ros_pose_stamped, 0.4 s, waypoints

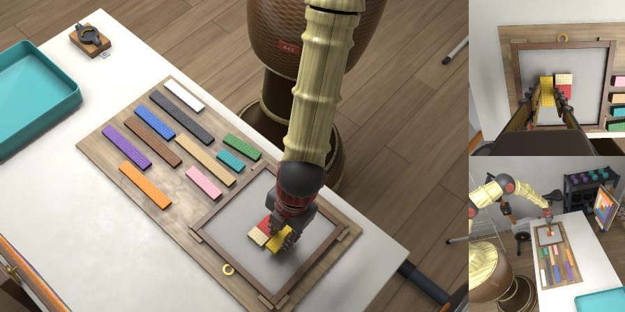R 672 181 71, 0 0 -100, -30 -95 0, 28. Base. Camera 1104 232 1093, -48 -19 -86, -42 90 3
pose: {position: {x: 0.6716, y: 0.1811, z: 0.0711}, orientation: {x: 0.988, y: -0.152, z: 0.002, w: 0.002}}
gripper: {position: 0.0285}
base: {forward: 0.0000, left: 0.0000, turn_left: 0.000}

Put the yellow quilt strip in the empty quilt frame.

pose: {position: {x: 0.6717, y: 0.1846, z: 0.0698}, orientation: {x: 0.988, y: -0.157, z: 0.002, w: -0.001}}
gripper: {position: 0.0209}
base: {forward: 0.0000, left: 0.0001, turn_left: 0.000}
